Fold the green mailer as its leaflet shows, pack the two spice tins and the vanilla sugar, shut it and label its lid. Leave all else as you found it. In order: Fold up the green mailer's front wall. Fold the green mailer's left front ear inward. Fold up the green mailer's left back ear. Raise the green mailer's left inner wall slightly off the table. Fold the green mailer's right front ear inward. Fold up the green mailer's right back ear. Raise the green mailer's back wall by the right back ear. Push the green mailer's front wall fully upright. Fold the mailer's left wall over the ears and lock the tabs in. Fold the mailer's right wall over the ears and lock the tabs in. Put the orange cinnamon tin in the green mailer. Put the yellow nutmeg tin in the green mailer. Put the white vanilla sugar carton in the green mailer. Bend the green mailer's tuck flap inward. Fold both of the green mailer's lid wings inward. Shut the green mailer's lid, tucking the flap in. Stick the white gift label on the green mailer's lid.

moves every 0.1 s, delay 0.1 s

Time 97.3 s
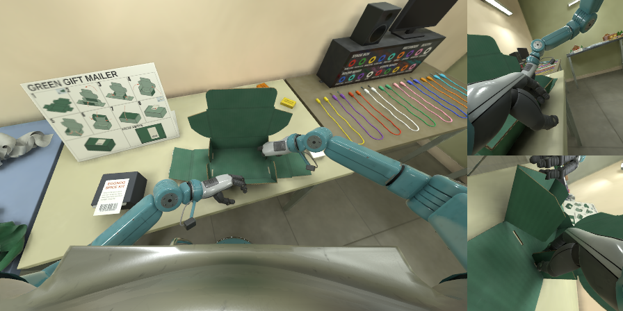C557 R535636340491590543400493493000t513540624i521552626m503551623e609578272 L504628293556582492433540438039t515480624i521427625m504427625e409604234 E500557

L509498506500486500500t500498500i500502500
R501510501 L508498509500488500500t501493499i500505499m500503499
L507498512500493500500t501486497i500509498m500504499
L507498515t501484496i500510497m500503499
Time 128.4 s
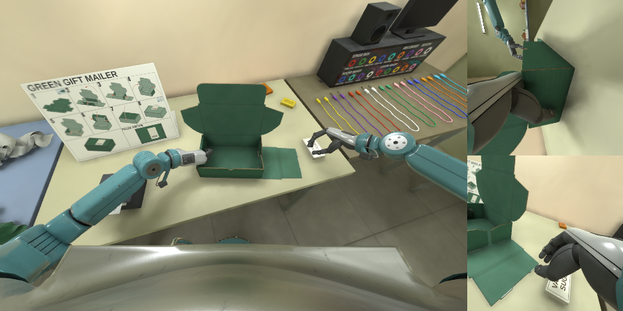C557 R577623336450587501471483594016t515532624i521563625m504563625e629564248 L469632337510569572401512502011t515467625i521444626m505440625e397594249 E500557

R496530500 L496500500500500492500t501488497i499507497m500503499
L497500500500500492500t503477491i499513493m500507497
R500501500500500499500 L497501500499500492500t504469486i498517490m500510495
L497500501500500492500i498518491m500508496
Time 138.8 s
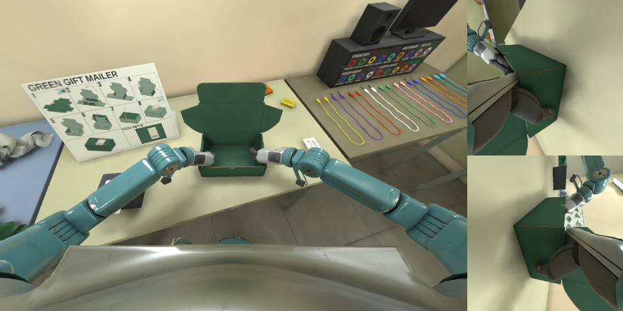C557 R528631338492570571401489499017t516536623i521568625m504566625e609587259 L470633338485567573403476503004t514464624i516445625m505447623e402596257 E500557

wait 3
Rt501513496i500490498m500495499
Rt500499500i500499500m500499500
Rt501506499i501494499m501497499
Rt502517494i500486496m501493497
Rt503527488i500480493m501490496
Rt503526489
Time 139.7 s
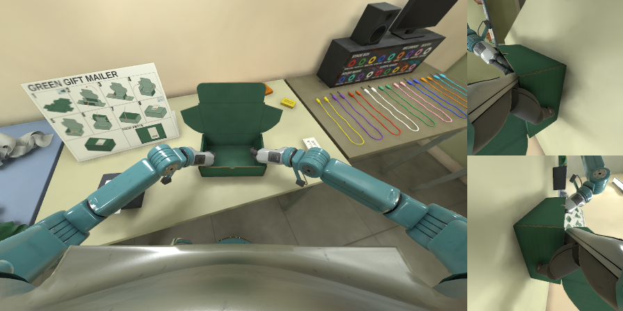C557 R528631338492570571401489499017t516535623i521568625m504567625e609587259 L470633338485567573403476503004t514464624i516445625m505447623e402596257 E500557

hold
Rt503525489
R500502501t501513495i499490497m500495498
Rt500500499i499500500m500499500
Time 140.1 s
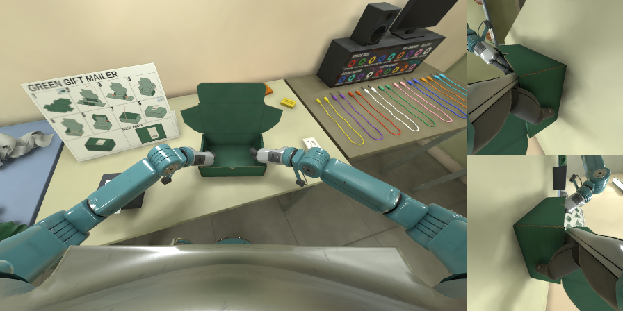C557 R528631338492570571401489499018t516535623i521569625m504567625e609587259 L470633338485567573403476503004t514464624i516445625m505447623e402596257 E500557

Rt500506499i500494499m500498500
Rt502518494i500486496m500494498
Rt503527489i500480494m500490497
Rm500490496
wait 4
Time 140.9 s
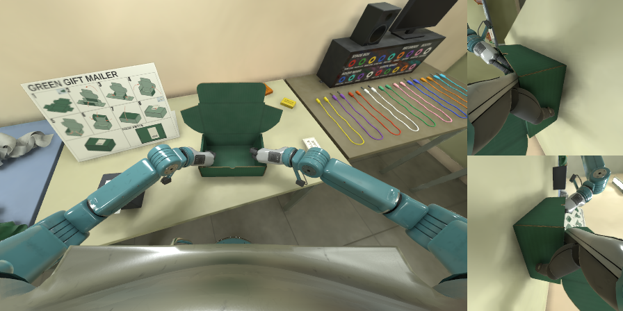C557 R528631338492570571401489499016t516536624i521568625m504566625e609587259 L470633338485567573403476503004t514464624i516445625m505447623e402596257 E500557

Rt501513495i499490497m500495498
Rt500499500i500499500m500499500
Rt500507498i500494499m500497500
Rt502519493i500486496m500494498
Rt503528488i499480493m500490496
hold
Ri499481494
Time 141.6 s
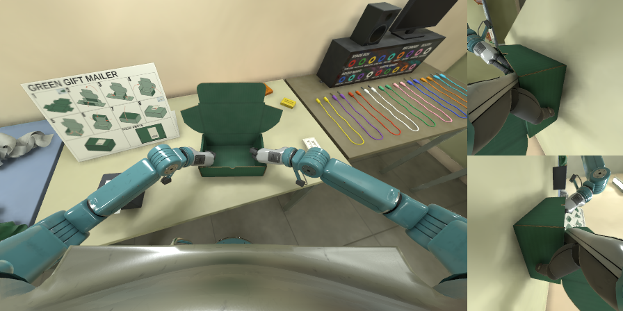C557 R528631338492570571401489499016t515536623i521567625m504566625e609587259 L470633338485567573403476503004t514464624i516445625m505447623e402596257 E500557

hold
Rt502513496i500491498m501495499
Rt500499500i500501500m500501500
Rt501507498i500495499m501498500
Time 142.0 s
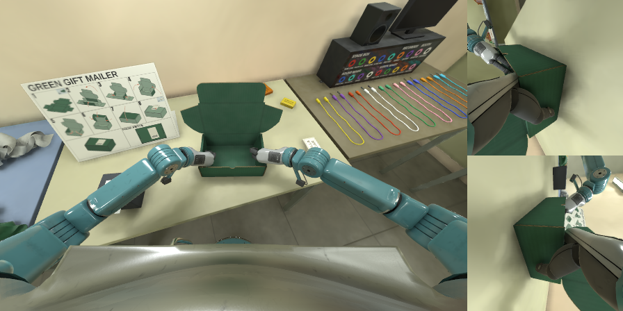C557 R528631338492570571401489499016t515536624i521567625m504566625e609587259 L470633338485567573403476503004t514464624i516445625m505447623e402596257 E500557

Rt502518493i500487496m500494498
Rt503527488i499481494m501490497
hold
hold
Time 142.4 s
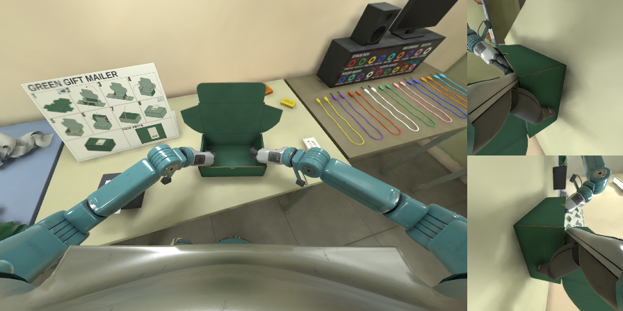C557 R528631338492570571401489499015t515537623i520567625m504565625e609587259 L470633338485567573403476503004t514464624i516445625m505447623e402596257 E500557

hold
hold
hold
hold
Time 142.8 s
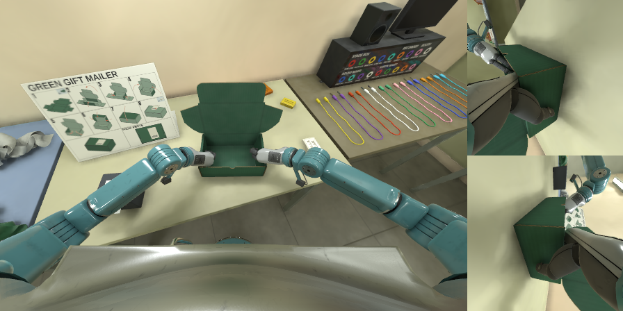C557 R528631338492570571401489499014t515537623i520566625m505565625e609587259 L470633338485567573403476503004t514464624i516445625m505447623e402596257 E500557

Rt502515494i500490497m500495498
Rt500501500i500499500m500499500
Rt501506499i501496500m500498500
Rt502517494i500489497m500494498
Rt504528488i500482494m500490496
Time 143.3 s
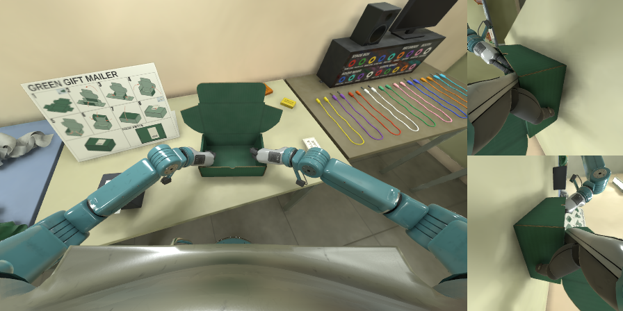C557 R528631338492570571401489499016t515536624i521567625m504566625e609587259 L470633338485567573403476503004t514464624i516445625m505447623e402596257 E500557

hold
Ri500482494
hold
Rt502515494i499490497m500495498
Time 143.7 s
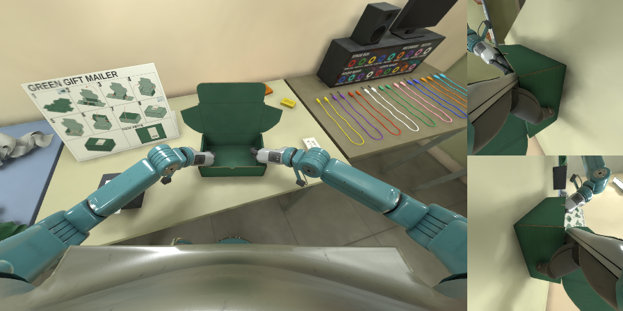C557 R529631338492570571401489499013t515537624i521565625m504565625e609587259 L470633338485567573403476503004t514464624i516445625m505447623e402596257 E500557

Rt500501500i499500500m500499500
Rt501506498i500496499m500498500
Rt502517494i500488497m500494499
Rt504528488i500481494m501491497
Ri499482494m501491496
Rm501491496
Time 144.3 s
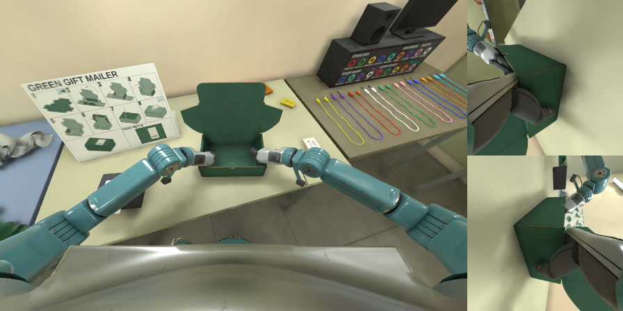C557 R529631338492570571401489499013t515537624i521565625m504564625e609587259 L470633338485567573403476503004t514464624i516445625m505447623e402596257 E500557

Rt503527488
R499502501500500500500
hold
hold
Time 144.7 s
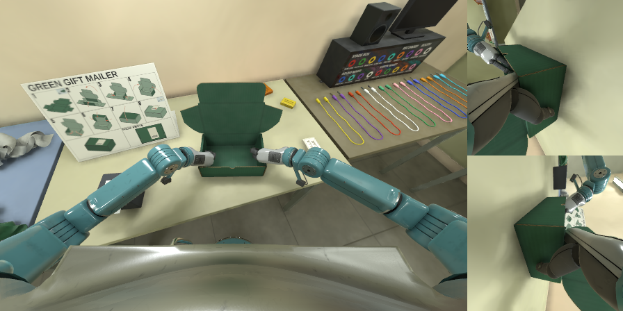C557 R529631338492570571401490499011t515538624i521564625m505564624e609587259 L470633338485567573403476503004t514464624i516445625m505447623e402596257 E500557

hold
Rt502517493i500489497m500494498
Rt500504499i500498500m500499500
Rt500499500i500501500m500501500
Rt500499500i500502500m500502500
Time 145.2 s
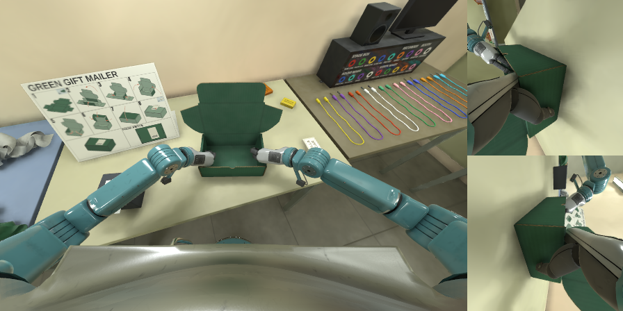C557 R529631338492570571401490499012t515537624i521564625m504564625e609587259 L470633338485567573403476503004t514464624i516445625m505447623e402596257 E500557

hold
R499501501
Rt500498500
Ri500496500m500496500
hold
Rt501499500
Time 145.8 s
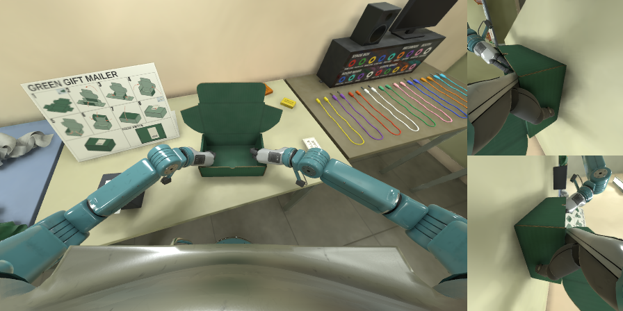C557 R528631338492570571401490499016t514534624i521564625m504564625e609588259 L470633338485567573403476503004t514464624i516445625m505447623e402596257 E500557

Rt501502500i500499500m500501500
Rt502513496i500493498m500497499
Rt503523491i499486495m500493497
Rt503527488i499482493m500491496
Rt503525489
Rt503525489
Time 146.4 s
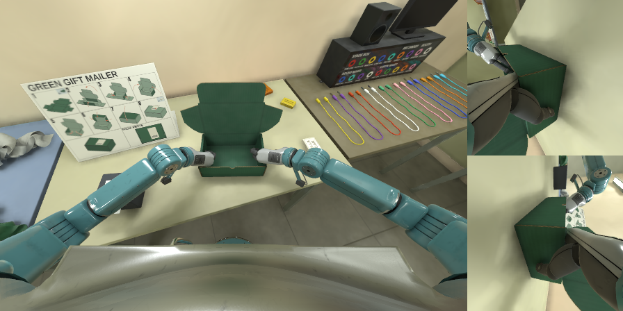C557 R529631338492570571401490499009t515537623i520561624m504562624e609588259 L470633337485567573403476503004t514464624i516445625m505447623e402596257 E500557

hold
Rt503523490m500494498
hold
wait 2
R498502502t502515494i500492497m500496498
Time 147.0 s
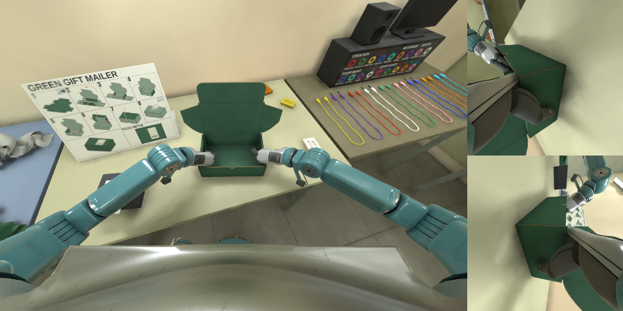C557 R529632338492570571401490499004t515539623i520558623m504560624e609587259 L470633337485567573403476503004t514464624i516445625m505447623e402596257 E500557

R498503503500499500500t501500500i501503501m500502501
Rt502511497i500496499m500498500
Rt503522491i500489496m501494498
Rt504527488i499486494m501492497
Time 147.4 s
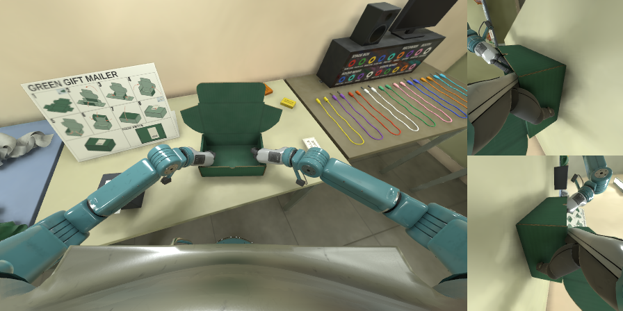C557 R529632339492570571401490498006t515539623i521558624m504560624e609587260 L470633338485567573403476502004t514464624i516445625m505447623e402596257 E500557

Ri499486494
hold
R498503502
R498506502
R498510501
R498514501
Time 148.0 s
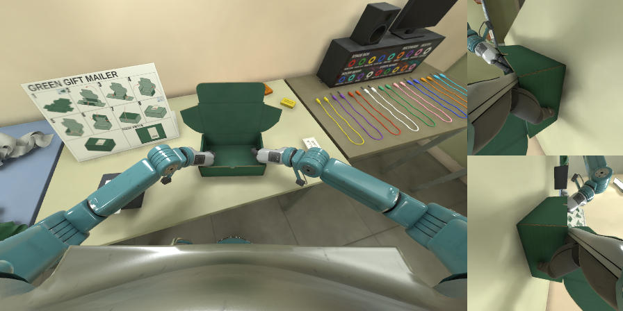C557 R529632339492570571401490499004t514540623i520558624m505560624e609587260 L470633338485566573403476502004t514464624i516445625m505447623e402596257 E500557

R498517501
R498520501
R498523501
R499523501
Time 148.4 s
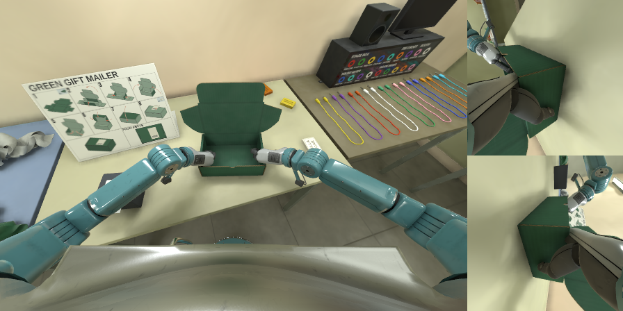C557 R529633339492570571401489499004t512540623i520557623m505559624e608588261 L470634338485566573403475502004t514464624i516445625m505447623e402596258 E500557

hold
R500502503500500500500 L500502503500500500500
hold
hold
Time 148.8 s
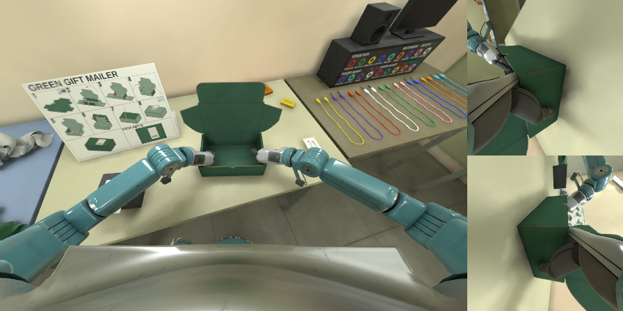C557 R529632339492572569401489500004t512540623i520557624m505560624e609587260 L470633338486567573403476503004t514464624i516445625m505447623e402595257 E500557

hold
hold
R499507501t506523490i500487495
R498510501501499499500t505521491i500489496m500494497
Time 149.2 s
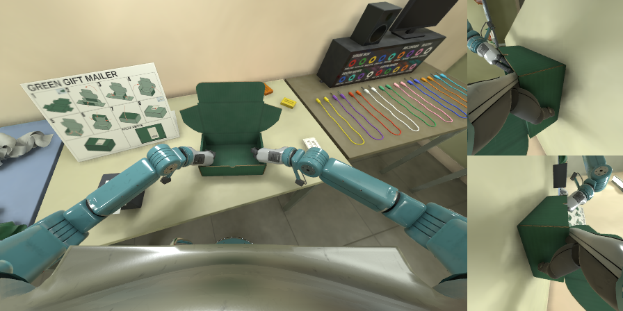C557 R529633339492570571401488500004t512540623i520557624m505560624e609587260 L470633338485566573403476503004t514464624i516445625m505446623e402595257 E500557

R499513502500498499500t505520492i500490496
R499516503500498499500t506519493i500491497m499495498
R499519503500498499500t506518493
R499522504t506518493i500492497
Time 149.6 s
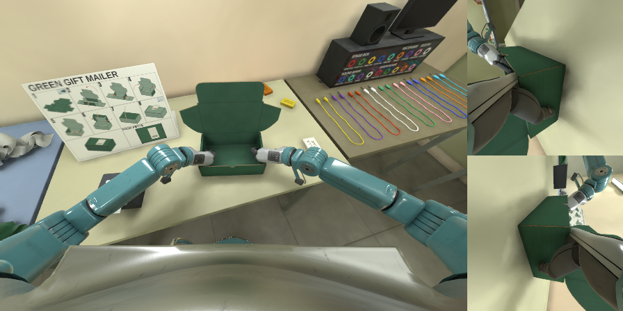C557 R528633340491570571401488498004t511539623i520557624m504559624e609587262 L470633338485566574403476502004t514465624i516445625m505447623e402596258 E500557

Rt506518493
R500521503501499498500m501496499
Rt506518494i500493498 L501503502499500500500
Ri500494498
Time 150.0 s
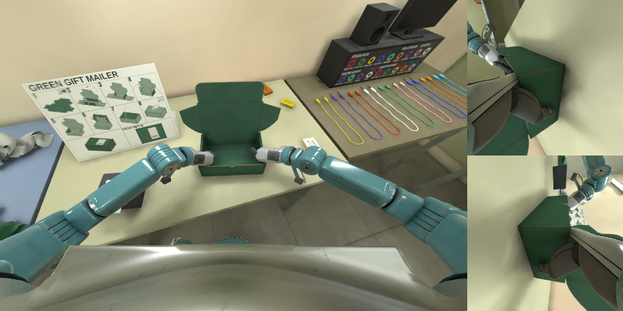C557 R528633341490571570401488498004t511538623i520556623m504559624e608586263 L470633338485566574403476502004t514465624i516445625m505447623e402596258 E500557

R501521503502499498500
hold
hold
R500521504502499498500t503509497i500497499m500498499
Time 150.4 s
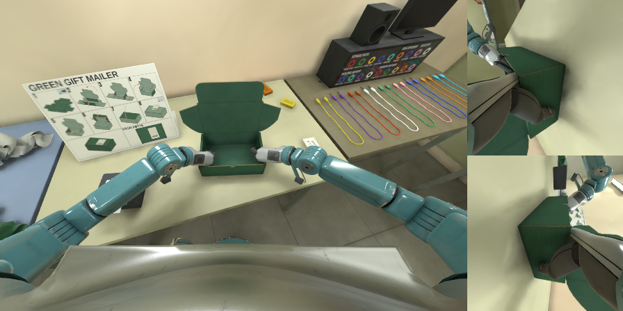C557 R528633341490571570401488497004t510538623i521556624m505558624e609586264 L470633338485566573403476502004t514465624i516445625m505447623e402595258 E500557

R500522505502498498500t500499500i500499500m500499500
Ri500501500m500501500
Rt500500499i500503500m500503500
Rt501501499m500504500
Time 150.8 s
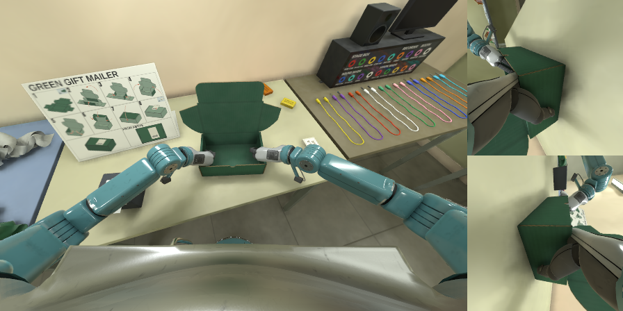C557 R527634341489572568401488496009t510533624i521556624m505558624e608585265 L470633338485566573403476502004t514465624i516445625m505447623e402595258 E500557

Ri500501500m500501500
R503519502i500499500
Rt501503499
Rt501504499
R503517502 L500502503499497497500t501485495i502511496m500502499
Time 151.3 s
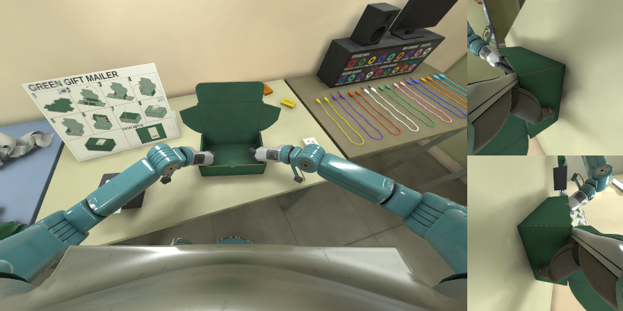C557 R527634341489573568401489496012t509532623i521557624m505560624e608585265 L470633338485566573403476502004t514465624i516445625m505447623e402595258 E500557

R503513502t502505500 L498500504497493492500t500499500i500501500m500501500
R503511502505499499500 L497500505497492487500t500501500i500499500m500499500
L497500504498495485500t500501500i499498500m500498500
Rt502505499 L496501503500498484500t500502500i499498500m500498500
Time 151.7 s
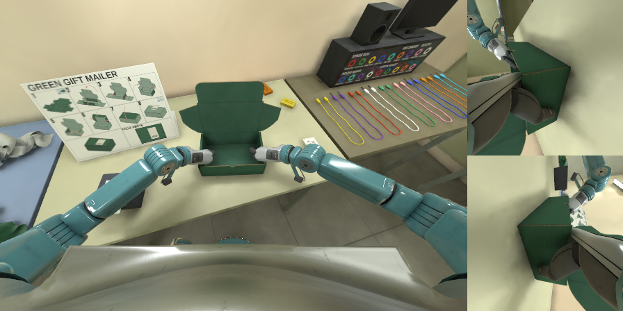C557 R527634341490572568401490496011t510533624i521557623m505560624e608585265 L470633338489571570401489495007t514466624i516444625m505445623e402596255 E500557

L496502502501500483500t500503500i499498500m500498500
Rt501506498 L497505502501500486500t500504500i499497500m500497500
L498509502t501502500i501496500
L498514502i502496500m500497501
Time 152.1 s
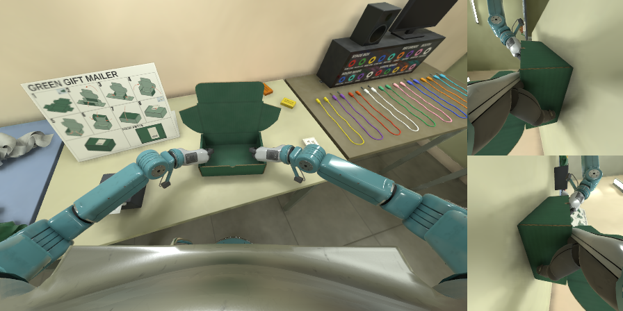C557 R527634341490572569401490496010t511534624i521557623m505560624e608585264 L469633339503571571401510495014t514470624i516441625m504441623e397594252 E500557

L498518501i504497500m500497501
L497520501m500498501
Lt500499500i503499500
Rt500506498 Lm500499501
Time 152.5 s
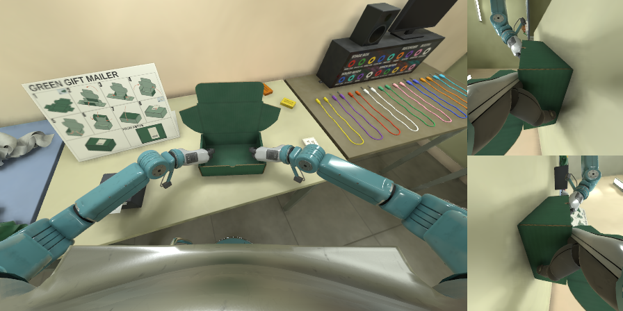C557 R527634342490572569401490497010t511534624i521557623m505560624e608586265 L470634339504572569401511494017t515470624i520438625m504438625e397594253 E500557

hold
hold
R500508501502499500500 L498510501502500501500
R499504500501499500500t501507498 L500504501500500501500
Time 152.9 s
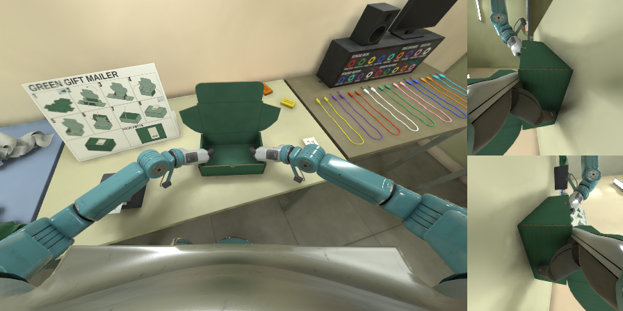C557 R527634341490572569401490497010t511534623i521557623m505560624e608586265 L470634339504574568401511494017t515469624i521437625m504437625e397594254 E500557

R499503500502499500500 L500503502
R499502500t501504498i500502500m500502500 L500501501503500500500t500503500i500497500m500497500
R499498500i500503500m500503500 L499497500
R499493500i500502500m500502500 L500492501
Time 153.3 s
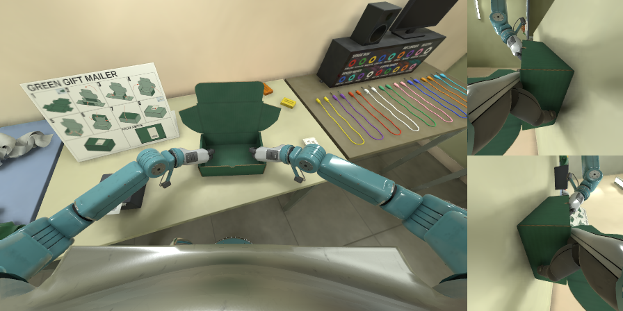C557 R527633340491572568401490497011t511534623i521558623m505561624e608586264 L470634338504575567401511494020t515470624i521436625m504436625e397594253 E500557

R499488500t503496500i500506501m500505501 L500488501t501504500i500497500m500496500
R500486500501500500500t504494501m500504501 L500485500t501502500m500498500
R500483499499500499500t504488502i500509502m500507501 L500482499499500501500t500505500i500495500m500495500
R500480498496500498500t502493502i500505501m500503501 L500478498496500503500t500502500i500498500m500498500e501497506
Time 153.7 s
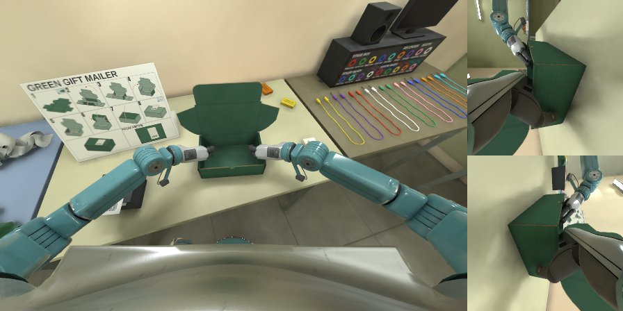C557 R527629340491572569401491497019t514531623i521564624m505566625e609585264 L470629338503574567401510494027t515474624i521432625m504432625e396593253 E500557

R502472497492500496500t500491501i500508500m500506500 L498470496492499505500t500505500i500495500m500494500
R504467495488501494500t500497500i500503500m500502500 L494465493489498505500t500504500i500496500
R509471493486504497500t500493500i500507500m499506500 L484471489488494502500
R514479491486508501500t500497500i500502500m500502500 L475481485488489498500
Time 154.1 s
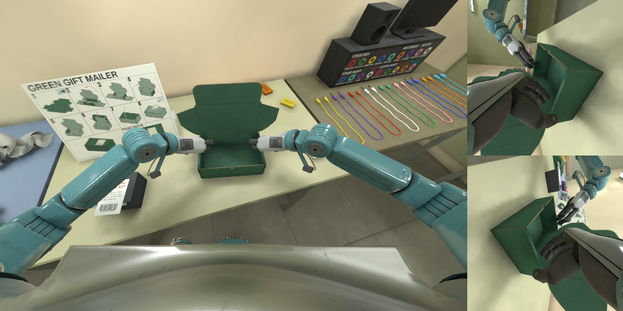C557 R528617338496580560400496498034t515523624i521572625m505571625e610580268 L468616335498581558401504491038t515479624i521427625m504427625e395590257 E500557

R519484489487511503500t500493500i500506500m500506500 L467488481489486495500
R521487489487513505500t500498500i500502500m500502500 L464490479489485493500m500501500
R522489489487514506500t500494500i500506500m500506500 L462491479489484493500
R523489489487513506500t500498500i500502500m500502500 L461490480490484494500t500499500i500501500
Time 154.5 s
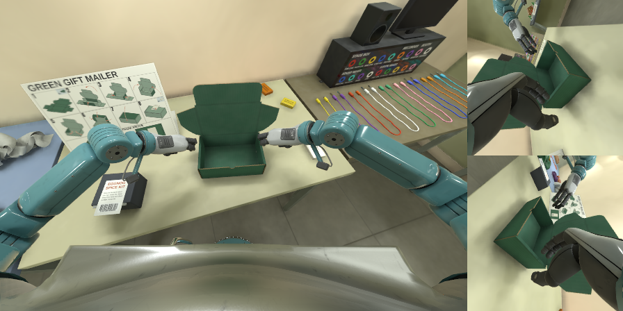C557 R537611333500590543402492516044t515517624i521577625m504576625e615575267 L454611326494590543405508470039t515480624i521426625m504426625e387584252 E500557

R524489489488513505500t500494500i500506500m500506500 L461490479490485494500
R522490490488512505500i500504500 L461491479490485493500e474467469
R514494494492508503500 L461492479489484493500e476463469
L461491479489484494500e479460469
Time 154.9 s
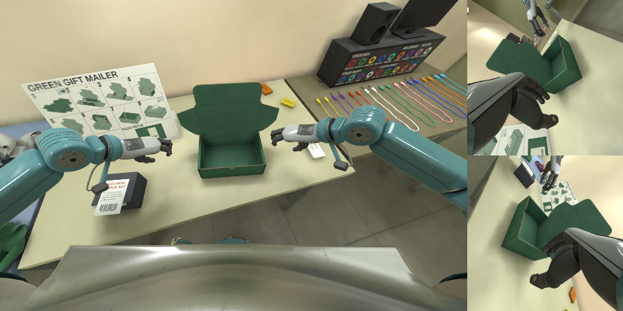C557 R546606328499596527407489535056t515512624i521582625m504582625e622569262 L438607317495596529415511448037t515479624i521427625m504427625e375572239 E500557

L462490480490485494500e488471467
R500500500 L464491481491486494500
L476495487494491496500
L489499495497496499500
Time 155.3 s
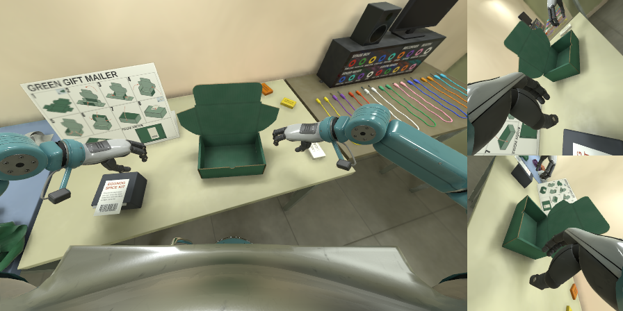C557 R546606328499596526407489536057t515511624i521583625m504583625e623568261 L423603308500599515429510431037t515479624i521427625m504427625e370561225 E500557

hold
hold
hold
R514500494500508499500
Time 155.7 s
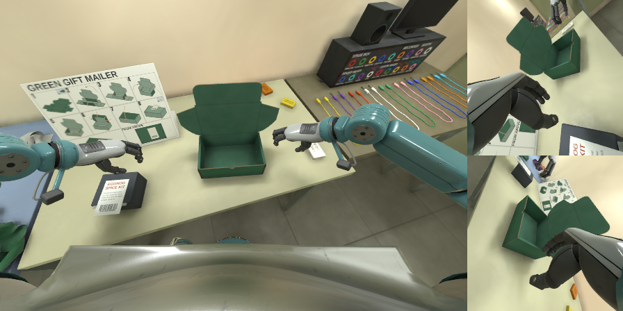C557 R546606328499596526407489536057t515511624i521583625m504583625e623568261 L422603308500599513430509429037t515479624i521427625m504427625e370562223 E500557

R528500490500516498500
R535499487500519497500
R535498487499519497500
R535499488499519497500
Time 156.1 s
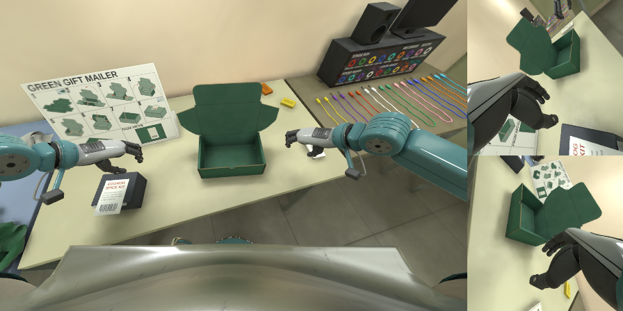C557 R558606324508596526417492555057t515511624i521583625m504583625e628563254 L422603308500599513430509429037t515479624i521427625m504427625e370562223 E500557

R535499488500520497500
R535499487500520497500
R535499488500519497500
R534499489499519497500
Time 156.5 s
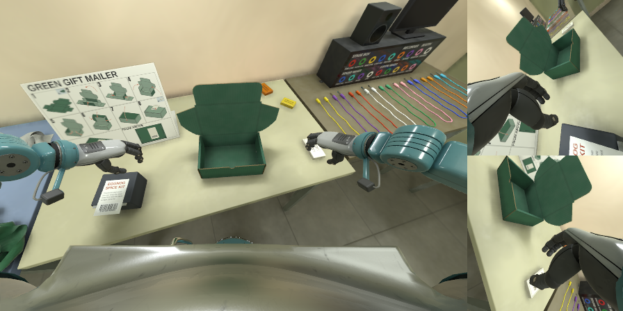C557 R573605319518596521435495576057t515511624i521583625m504583625e634552244 L422603308500599513430509429037t515479624i521427625m504427625e370562223 E500557

R533499489499519497500
R529499490499519497500
R524500492500517498500t500498500i500502500m500502500
R517500495500511499500t500496500i500503500m500503500
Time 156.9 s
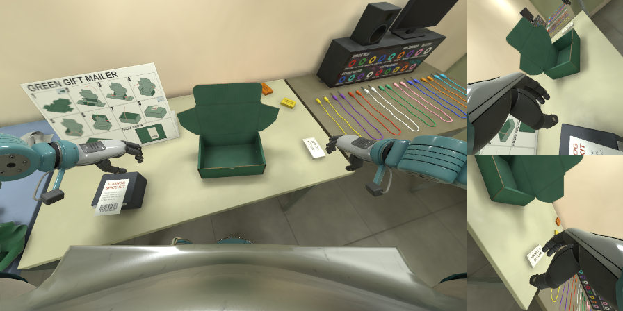C557 R586605314527595514457498590057t515511624i521583625m504583625e636540239 L422603308500599513430509429037t515479624i521427625m504427625e370562223 E500557

R511500497500505499500t501498500i500502500m500502500
R507500497499502499500t501495500i500504500m500504500
R506501497t500498500i500502500m500502500
R506500498500502500500t500494500i500506500m500506500
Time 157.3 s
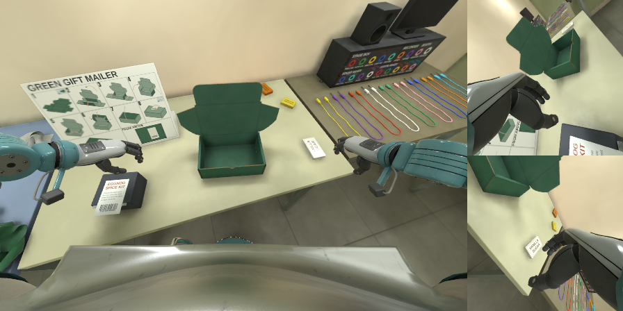C557 R591605313529595512465499593065t515507624i521587625m504587625e636535238 L422603308500599513430509429037t515479624i521427625m504427625e370562223 E500557

R505500499t500498500i500502500m500502500
R504500499500502500500t500494500i500506500m500506500
R504500499t500498500i500502500m500502500
R504500499500502499500t500493500i500506500m500507500
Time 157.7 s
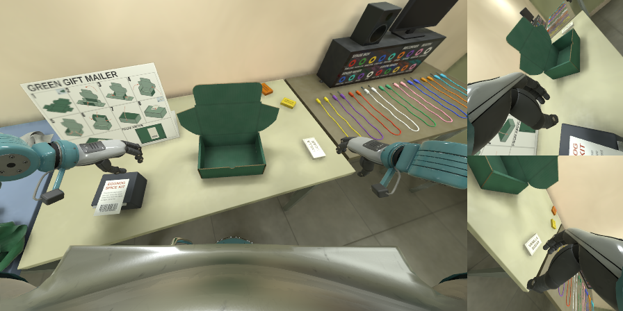C557 R593605312529595511467499594075t515502624i521592625m504592625e636532237 L422603308500599513430509429037t515479624i521427625m504427625e370562223 E500557

R503500499t500498500i500502500m500502500
R503500499500502500500t500493500i500507500m500507500
R503500499t500498500i500503500m500502500
R503500499500502500500t500494500i500506500m500507500
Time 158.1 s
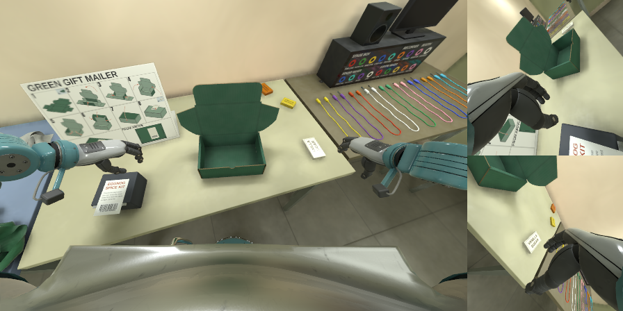C557 R594605312530595511469499595087t515496624i521598625m504598625e636531237 L422603308500599513430509429037t515479624i521427625m504427625e370562223 E500557

R503500499t500497500i500502500m500503500
R503500499500502499500t500494499i500505499m500507500
R505500498500503499500t500498500i500502500m500502500
R512500495500507499500t500497499i500504499m500504500
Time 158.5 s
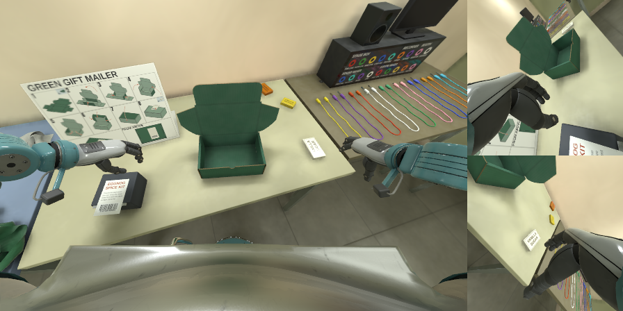C557 R596605311531595510472499596096t515490624i521604625m504604626e636530237 L422603308500599513430509429037t515479624i521427625m504427625e370562223 E500557

R519499493500510499500
R515499494500508499500
hold
hold
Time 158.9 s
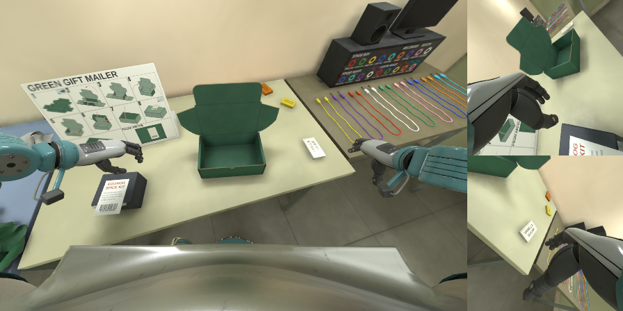C557 R601604309533594507482499598096t515488623i521606624m504606626e636525235 L422603308500599513430509429037t515479624i521427625m504427625e370562223 E500557

hold
B500498502
B501494510
B502488522
L501500500 B504481534
